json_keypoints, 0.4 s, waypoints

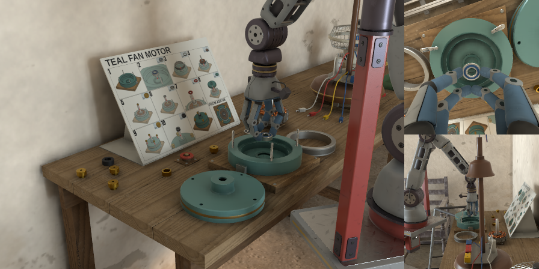R 671 184 94, 1 0 -100, -34 94 0, 28, tips 18 -22 147, 18 22 147, -18 6 142, -18 -7 142. Base. Camera -348 608 530, 90 -23 -38, -26 -97 0
{"arm": {"points": [670.3, 183.8, 214.3, 679.4, 161.5, 94.3, 663.1, 206.9, 94.3], "thumb": [18.4, -21.8, 146.5], "index": [18.4, 22.5, 146.6], "middle": [-18.4, 5.8, 141.8], "ring": [-18.4, -6.8, 141.8]}, "base": [0.0, 0.0, 0.000]}

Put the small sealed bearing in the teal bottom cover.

{"arm": {"points": [670.9, 184.1, 175.8, 677.9, 168.2, 55.7, 666.1, 201.0, 55.8], "thumb": [18.4, -6.2, 140.7], "index": [18.4, 0.7, 138.7], "middle": [-18.4, 1.4, 139.1], "ring": [-18.4, -2.4, 140.0]}, "base": [-0.1, 0.1, 0.000]}
